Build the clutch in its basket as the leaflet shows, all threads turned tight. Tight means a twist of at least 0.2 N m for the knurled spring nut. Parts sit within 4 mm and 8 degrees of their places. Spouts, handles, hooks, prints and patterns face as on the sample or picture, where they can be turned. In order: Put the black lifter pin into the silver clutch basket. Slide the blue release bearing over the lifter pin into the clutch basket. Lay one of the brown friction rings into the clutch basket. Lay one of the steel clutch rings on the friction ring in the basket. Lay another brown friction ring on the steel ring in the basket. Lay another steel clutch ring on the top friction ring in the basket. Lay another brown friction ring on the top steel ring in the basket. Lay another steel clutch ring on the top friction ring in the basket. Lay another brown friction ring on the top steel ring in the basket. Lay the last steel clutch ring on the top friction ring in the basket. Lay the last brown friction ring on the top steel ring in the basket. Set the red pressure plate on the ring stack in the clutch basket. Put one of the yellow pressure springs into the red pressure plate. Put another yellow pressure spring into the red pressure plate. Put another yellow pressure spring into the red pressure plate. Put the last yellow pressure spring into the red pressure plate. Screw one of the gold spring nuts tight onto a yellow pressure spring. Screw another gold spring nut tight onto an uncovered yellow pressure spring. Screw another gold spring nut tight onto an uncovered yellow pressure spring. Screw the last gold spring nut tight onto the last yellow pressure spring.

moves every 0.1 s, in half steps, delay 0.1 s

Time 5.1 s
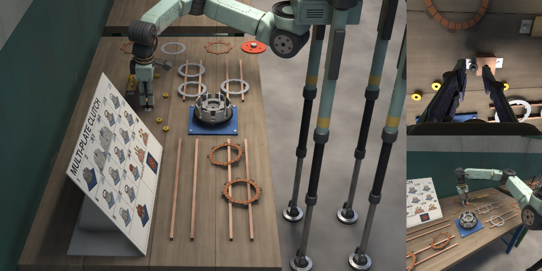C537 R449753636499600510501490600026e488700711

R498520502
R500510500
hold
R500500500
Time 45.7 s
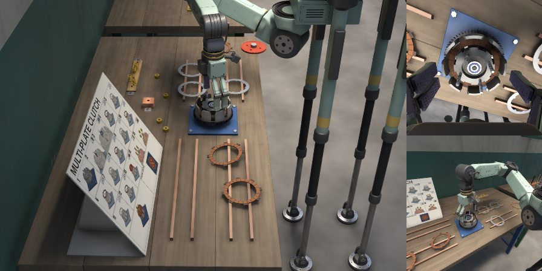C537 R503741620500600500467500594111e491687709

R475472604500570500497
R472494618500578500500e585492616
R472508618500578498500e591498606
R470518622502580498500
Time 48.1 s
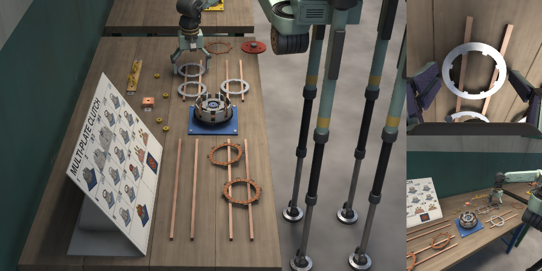C537 R484761696500600500599500515108e546694761

hold
hold
R500500500500500502483
hold
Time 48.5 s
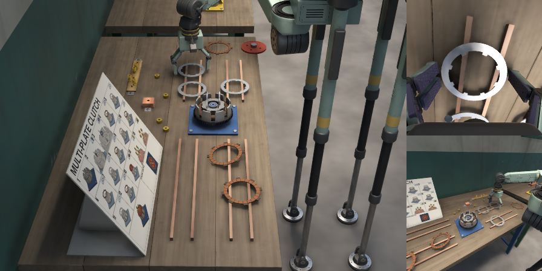C537 R484762696500600500599500515108e546694761

hold
hold
hold
hold
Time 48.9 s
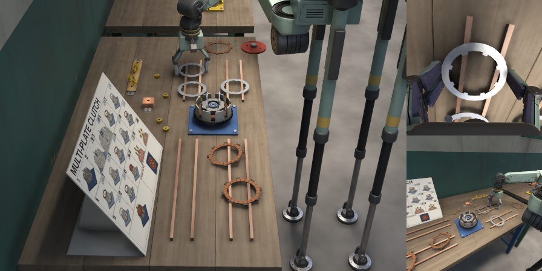C537 R484762696499600500599501515098e547694761

hold
R500500500500500498490
hold
hold
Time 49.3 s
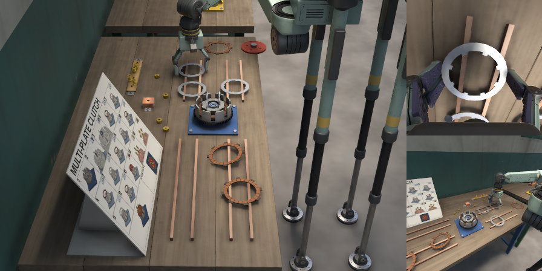C537 R484762696500600500599500515097e547694761

hold
hold
R500490500
R500474496
R498456476500492500500
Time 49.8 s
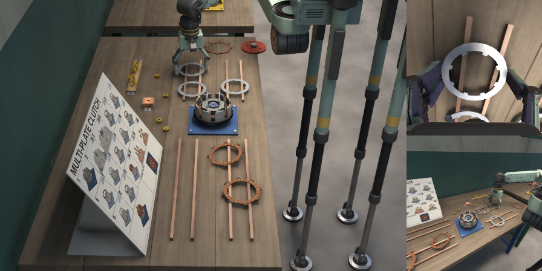C537 R484760696500600500599500515097e546694761

R498444452500482500500
R499440422500472500500
R501444398500464500500e411500466
R506452384500458500500e397506457
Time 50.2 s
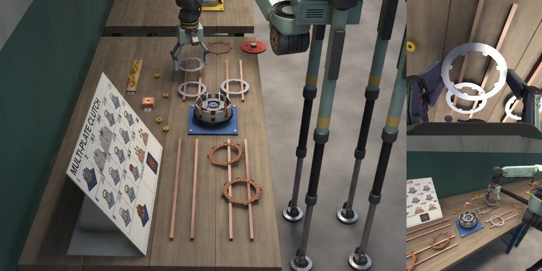C537 R484749684500600500596500530097e540689757

R512462385500458500500
R520466383500456500500
R524468382498456500500
R530472382498456500500e412492422
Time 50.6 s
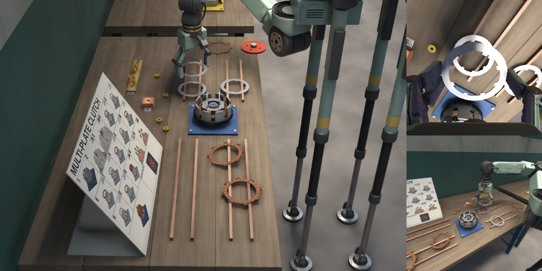C537 R487741659500600501582500558097e520687745

R534474382498454500500e405510412
R542478383498454500500e414506404
R548482386498456500500e428492398
R546488402500462500500
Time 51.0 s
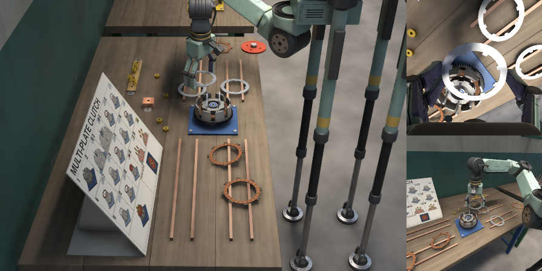C537 R495736635499600500559500581097e501686727

R541496419500468500500
R529504444498478500500
R517508469498488500500
R509506489498494500500
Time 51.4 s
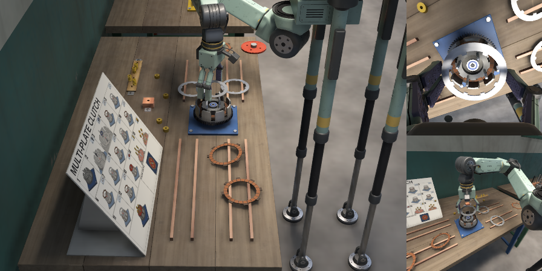C537 R503735620499600501541500591097e493683709

hold
hold
R498500500
R498502500
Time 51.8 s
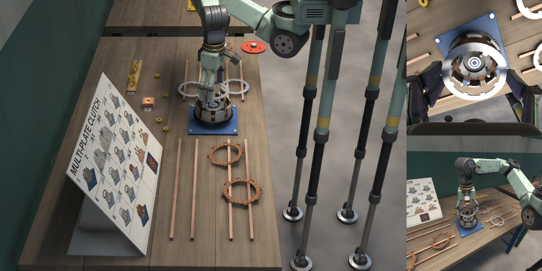C537 R504736619499600500539500592097e492684708

R498508500
R500516500
R500528500
R500534500
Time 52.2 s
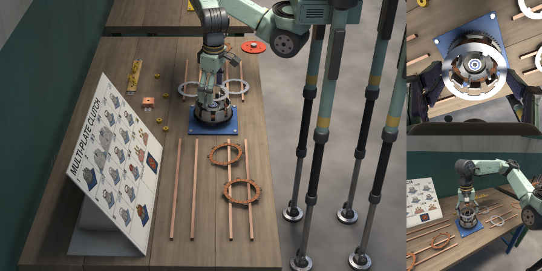C537 R503738619499600500539500592097e492685708

R500534500
R500528500
R500518500
R500508500500500500510
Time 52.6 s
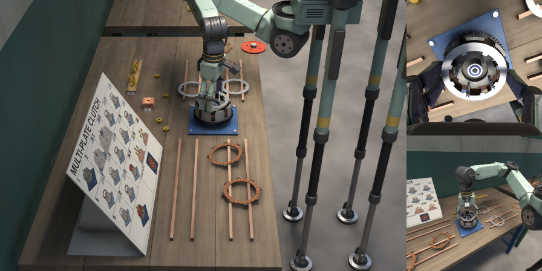C537 R503745619499600500539500592097e490687708

R500502500500500500508
hold
hold
hold
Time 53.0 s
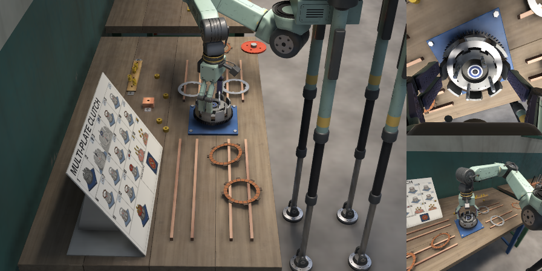C537 R503745619499600500539500592105e490688708

hold
R502488500
R506476495500504500500
R525476470500516500500e485502461
R547484442500528500500e474502428
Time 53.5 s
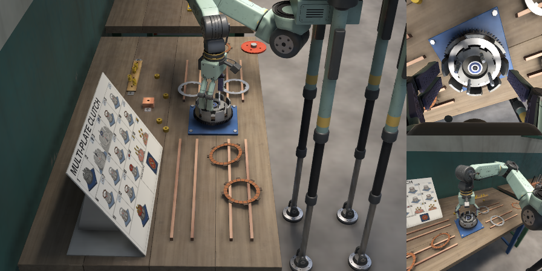C537 R504742618499600500541500591105e491686708

R563494415500542500500e469502391
R569498397500552500509e477496372
R566504385500556500500e480510356
R558508381498558500500e494508359
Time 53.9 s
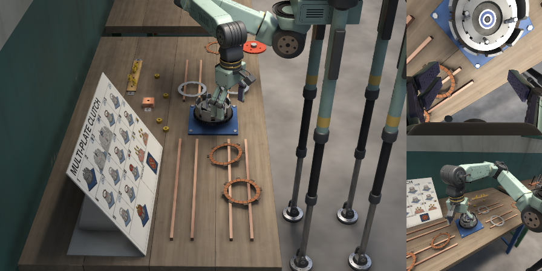C537 R518741599499600501568500573106e485687687

R545510377498560500500e507506366
R535512371498562500500e515514365
R521514367498560500500e525514374
R509516368498560500500
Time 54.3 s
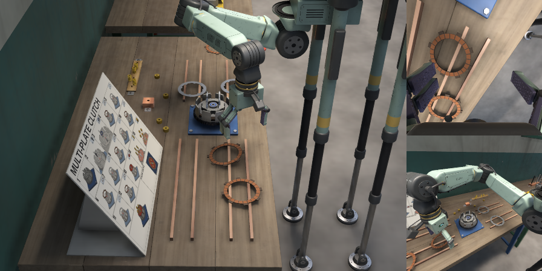C537 R527743573500600501592500538114e487688657

R495518369496558500500
R485520366496558502500
R474524375498554502500
R471526393498546502500
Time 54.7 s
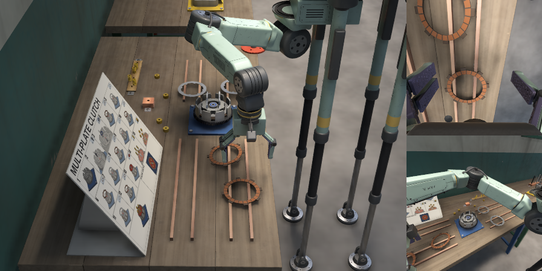C537 R526747546500600501600500498114e496690633

R475536422496534502500
R482544454496520502500
R488544481
R493536493
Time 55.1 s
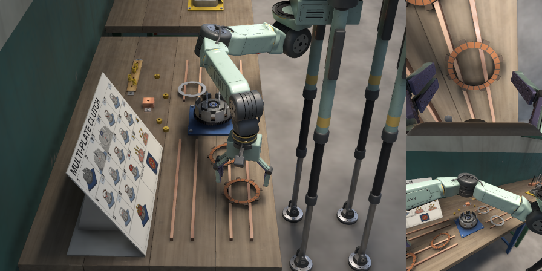C537 R523755532500600501597500476114e503696620

R496520500
hold
hold
R500500500
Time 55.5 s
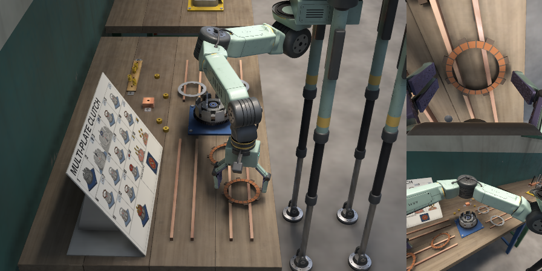C537 R522758532500600500597500477114e503698620

R500502500
R500506500
R500512500
R500516500
R500516500
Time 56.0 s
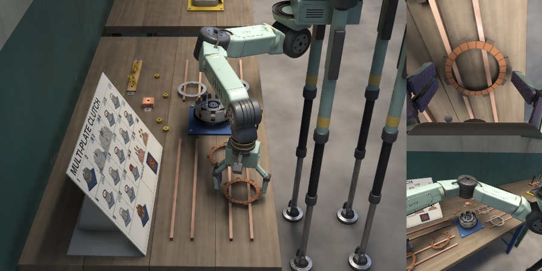C537 R522759532500600500597500477114e502698620

R498512500
hold
R500502500
R500500500500500500482
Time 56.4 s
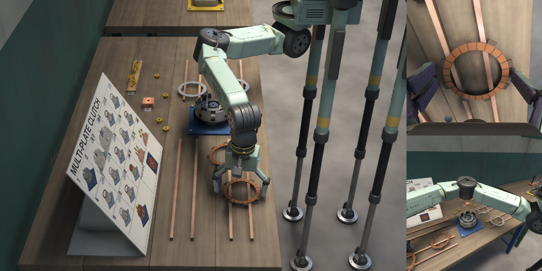C537 R522762532500600500597500477114e502699620

hold
hold
hold
hold
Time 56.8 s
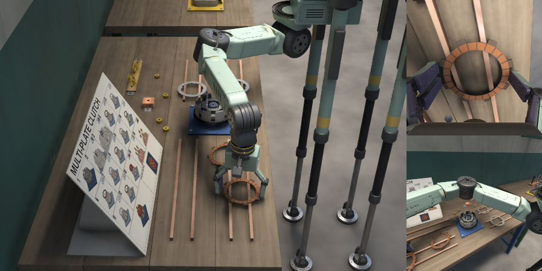C537 R522762531500600500597500477103e502699620

hold
hold
R500500500500500500490
hold
